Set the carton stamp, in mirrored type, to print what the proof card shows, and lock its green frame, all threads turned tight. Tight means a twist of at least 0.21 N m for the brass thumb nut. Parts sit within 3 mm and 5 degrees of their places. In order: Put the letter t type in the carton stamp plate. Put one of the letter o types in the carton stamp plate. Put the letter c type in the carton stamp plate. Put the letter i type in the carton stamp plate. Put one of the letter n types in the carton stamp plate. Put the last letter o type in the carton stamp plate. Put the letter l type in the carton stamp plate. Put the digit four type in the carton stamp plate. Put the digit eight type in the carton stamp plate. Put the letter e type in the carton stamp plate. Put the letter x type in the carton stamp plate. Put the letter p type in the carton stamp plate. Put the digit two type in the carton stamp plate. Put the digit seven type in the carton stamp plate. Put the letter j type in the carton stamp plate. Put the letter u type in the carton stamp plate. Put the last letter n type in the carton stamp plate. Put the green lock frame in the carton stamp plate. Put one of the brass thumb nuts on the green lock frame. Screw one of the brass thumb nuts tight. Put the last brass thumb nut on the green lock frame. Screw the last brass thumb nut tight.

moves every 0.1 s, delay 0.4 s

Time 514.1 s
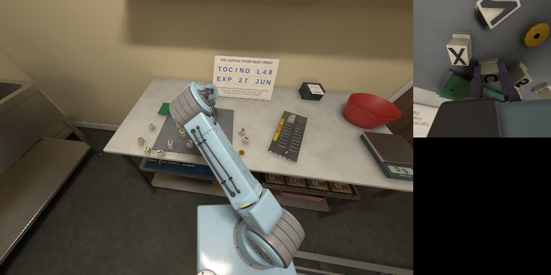C550 R502655405500600500424500435025e489567333

R527471501500486500500
R547483501500480500500
R558492502500477500500
R559497501500477500500
R558500501500477500500
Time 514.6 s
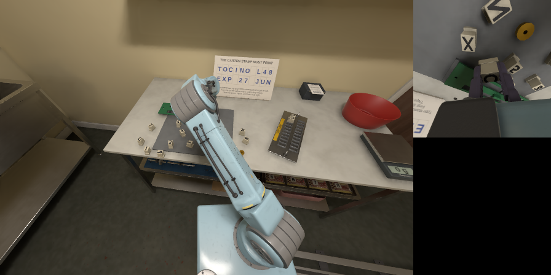C550 R505642405500600500430500429025e495558331

R559500501500477500500
R560500501500477500500
R560500501500477500500
R559499500500478500500
R559499500500477499500
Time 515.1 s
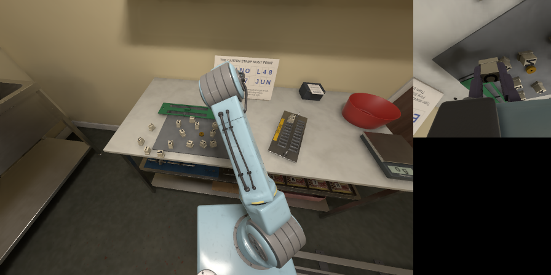C550 R537639405500600500466500406025e517551336

R559500501500477499500
R559500501500477500500
R560500501500477500500
R559500501501478500500
R558500501501477500500
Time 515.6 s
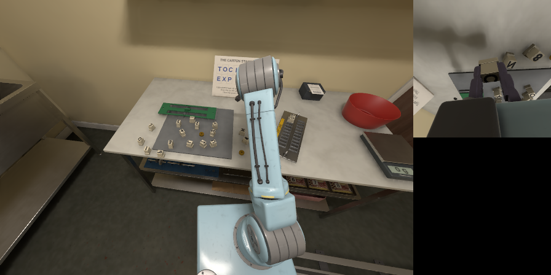C550 R573639406500600500514500401025e540550341

R558500501500477500500
R551502501500477499500
R542504500501477499500
R530506500501478500500
R521508500500478500500
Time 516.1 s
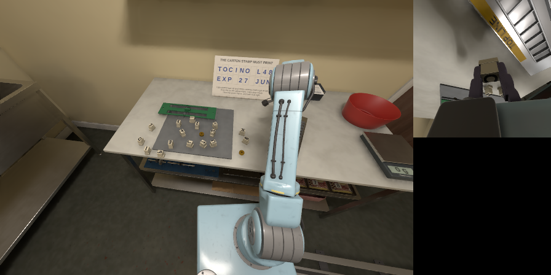C550 R602639406500600500552500414025e564556344

R511508500500483500500
R503505500500490500500
R500503500500495500500
hold
hold
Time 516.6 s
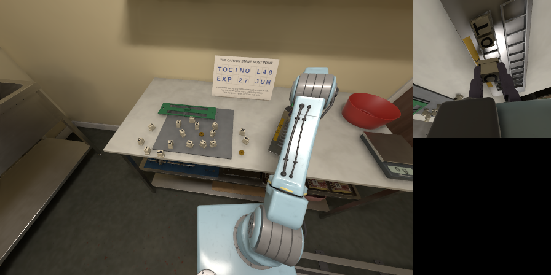C550 R620642406500600500582500443025e578562344

hold
hold
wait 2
R500502501500499500500
R501506502
R501515501
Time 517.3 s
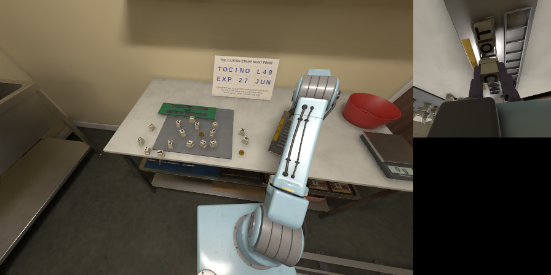C550 R621643406500600500586500449025e578562344

R500521501
R500520500
R500515500
R500510500
R499507500
R500505500
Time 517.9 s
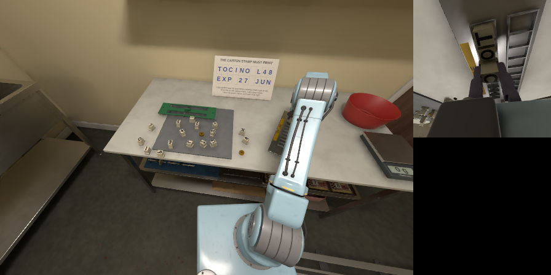C550 R621650407500600500586500450025e579566346

hold
R500502500500499500500
hold
R500502501500500500512
hold
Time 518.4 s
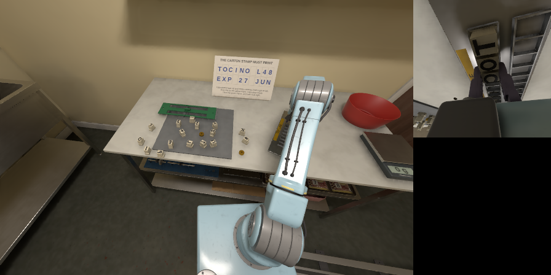C550 R621654407500600500586500449025e580568347

hold
hold
hold
R498499501
R496496502
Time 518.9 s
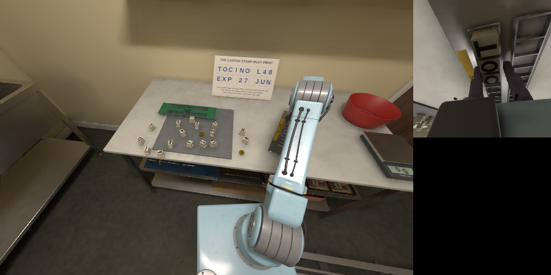C550 R621655407500600500586500450037e579568347

R497487501
R498478500500499500496
R494473498501497500500
R485474496500493500500
R467482491500489500500
R449491487500486500500e469469488
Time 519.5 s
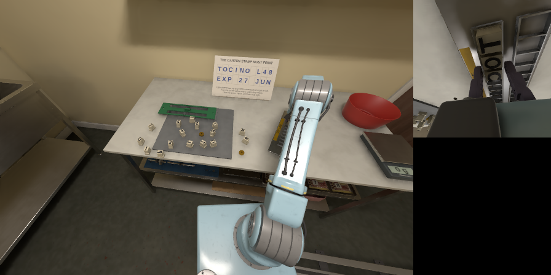C550 R620649407500600500587500450037e578565346

R442496484500485500500
R440499483499484500500
R442500483499484500500
R440500484500484500500
R441500484500484500500
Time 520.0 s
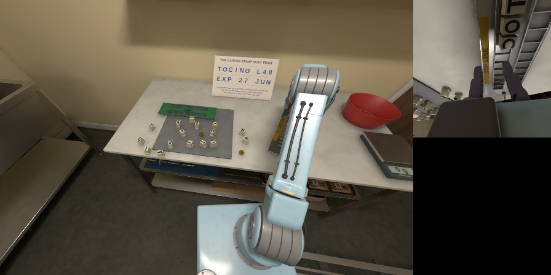C550 R603641403500600501594500467033e566550339

R440500484500484500500
R440500484500485500500
R440499483500485500500
R442500483499485500500
R441500484499484500500
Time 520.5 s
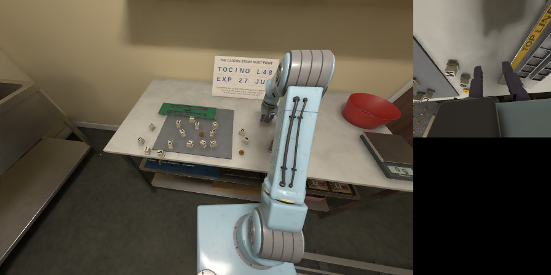C550 R567642393500600500600500500033e551540331

R442500484500484500500
R442500484500485500500
R442500484500485500500
R440500484500484501500
R441500483500484501500
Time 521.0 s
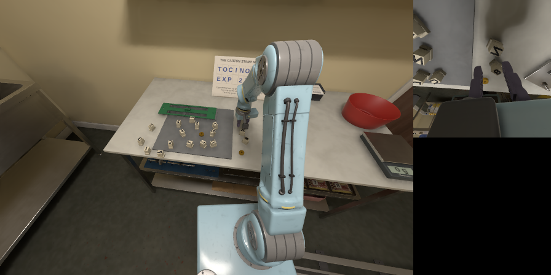C550 R534641384500600500595499530033e537535324

R441500483500485500500
R440500484500485500500
R440500483500484500500
R442500484500484500500
R441500483499485500500
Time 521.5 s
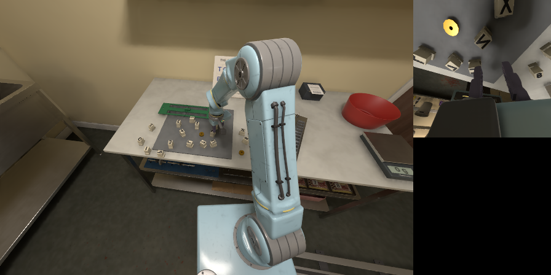C550 R505642375500600500584500554033e524534320

R442500484500485500500
R442500484500485500500
R442500483500485501500
R442501484500484501500
R441501484500484500500
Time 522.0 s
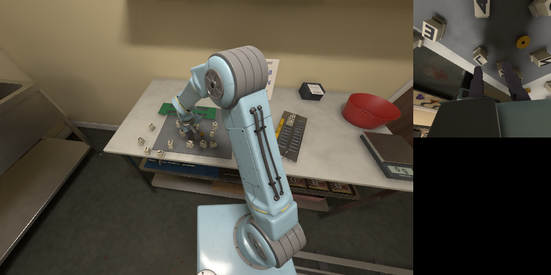C550 R469641365501600500562499578033e509538318

R442502484500485500500
R451506486500485501500
R462510489500485501500
R475514493500485500500
R486516496500485500500
